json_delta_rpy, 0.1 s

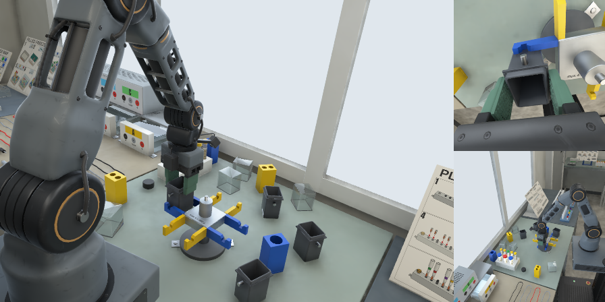R 426 11 146, -1 0 -100, -21 -98 0, 51. Base. Camera -191 -369 591, 83 35 -43, 43 -90 9

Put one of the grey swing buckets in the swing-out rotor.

{"arm": {"position": {"x": 0.1, "y": 0.0, "z": -7.9}, "grip": 0.44}}
